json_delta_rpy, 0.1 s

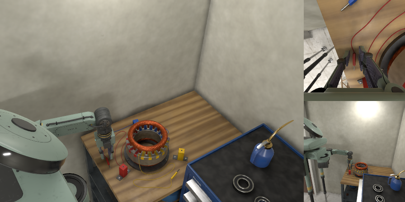R 505 268 825, 0 -1 -100, 96 -26 0, 24. Base. Camera 107 -551 1989, 46 58 -67, 81 -59 5

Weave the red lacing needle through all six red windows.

{"arm": {"position": {"x": -0.1, "y": 0.2, "z": -2.4}, "rotation": {"roll": 0.0, "pitch": 0.0, "yaw": 0.3}, "grip": 0.00}}
